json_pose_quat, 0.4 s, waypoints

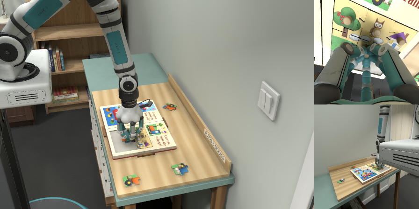R 441 -84 52, 0 0 -100, -55 -84 0, 6, tips 0 -11 144, 10 -3 145, 7 9 144, -7 9 144, -11 -4 144. Base. Camera 228 -1215 911, 24 82 -53, 96 -27 1
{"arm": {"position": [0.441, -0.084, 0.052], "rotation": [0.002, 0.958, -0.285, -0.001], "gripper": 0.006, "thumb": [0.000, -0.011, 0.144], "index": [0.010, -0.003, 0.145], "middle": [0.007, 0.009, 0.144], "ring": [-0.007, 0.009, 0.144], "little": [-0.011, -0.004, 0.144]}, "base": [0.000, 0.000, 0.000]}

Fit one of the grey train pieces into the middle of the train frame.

{"arm": {"position": [0.443, -0.083, 0.053], "rotation": [-0.002, 0.960, -0.281, 0.000], "gripper": 0.007, "index": [0.010, -0.004, 0.144], "middle": [0.007, 0.009, 0.143]}}
